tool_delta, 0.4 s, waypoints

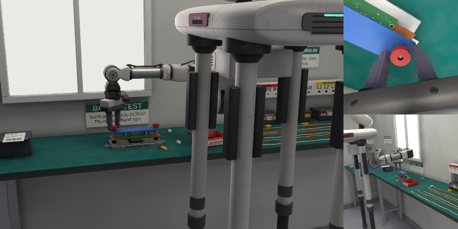R -241 432 1572, 0 100 1, -52 1 -85, 38. Base. Camera 520, 0 23 97, 100 -1 0

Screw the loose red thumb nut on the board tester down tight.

R500500500500500390500 B500500500
